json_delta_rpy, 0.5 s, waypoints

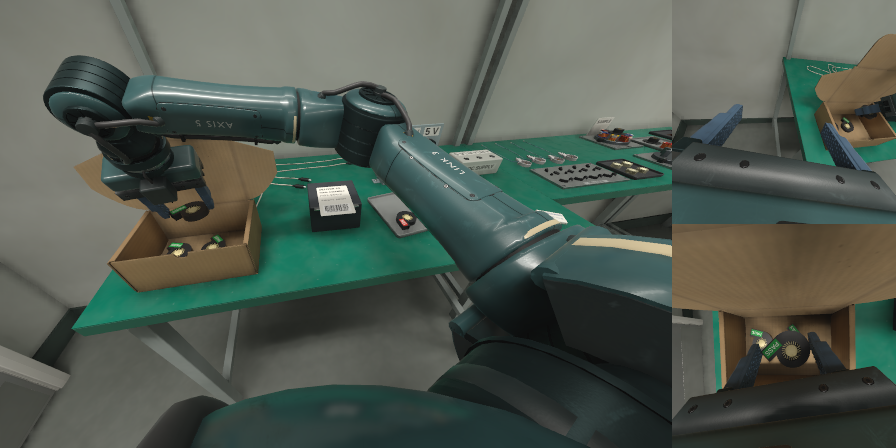R 534 22 125, 39 -7 -92, -16 -99 0, 65. L 545 341 232, 72 -48 -50, -56 -83 -1, 110. Base. Head -31 40. Camera 102 -43 369, 66 -39 -65, -51 -86 0

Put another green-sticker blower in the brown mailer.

{"right": {"position": {"x": -0.1, "y": -1.8, "z": -32.9}, "rotation": {"roll": 0.1, "pitch": 0.0, "yaw": 0.0}, "grip": 0.55}, "left": {"position": {"x": 0.0, "y": 0.3, "z": -0.2}}, "base": {"forward": -0.2, "left": -0.1, "turn_left": 0.0}, "head": {"pan": 0.1, "tilt": 0.0}}
